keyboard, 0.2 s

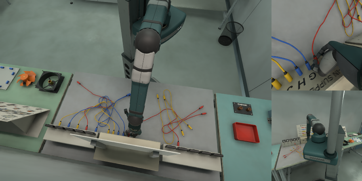R -61 899 131, -63 70 -34, 74 68 4, 1, tips 20 35 107, 19 57 108, 7 45 62. Base. Camera 943, -1 90 44, 100 1 0

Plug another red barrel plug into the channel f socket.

> a1 s4 q1 x1
